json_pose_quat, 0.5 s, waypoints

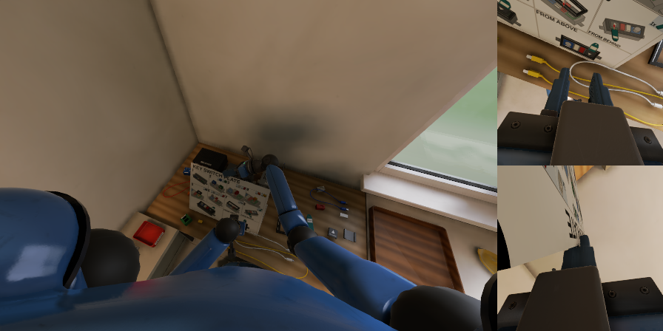R 517 184 271, -7 89 -46, -85 19 49, 3. L 311 100 177, 34 0 -94, 0 -100 0, 30. Base. Camera 103 11 934, 58 9 -81, 15 -99 0
{"right": {"position": [0.517, 0.184, 0.271], "rotation": [0.226, -0.431, 0.738, 0.468], "gripper": 0.003}, "left": {"position": [0.311, 0.100, 0.177], "rotation": [0.000, 0.985, 0.001, 0.175], "gripper": 0.030}, "base": [0.000, 0.000, 0.000]}

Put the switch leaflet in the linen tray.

{"right": {"position": [0.518, 0.186, 0.282], "gripper": 0.000}}
